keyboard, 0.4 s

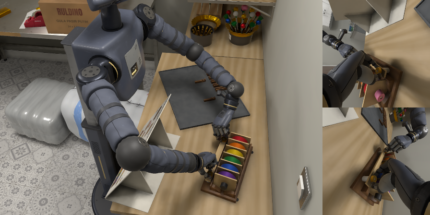R 147 1095 746, 42 90 -13, 31 -1 95, 10, tips 13 28 124, 16 61 124, 6 44 68, -10 40 60, -21 40 54. L 231 1096 928, 23 90 -37, 85 0 53, 8, tips 15 -31 124, 15 -64 125, 6 -44 66, -10 -40 59, -21 -39 53. Base. Camera 1170, -3 69 72, 100 4 0

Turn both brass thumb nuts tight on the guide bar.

R> r1 s1 x10 thumb 1 0 0 middle 0 0 -3 ring 0 1 -2 little -1 1 -2 L> a1 e1 x8 thumb 0 0 -1 middle 0 -1 -3 little 0 -1 -1
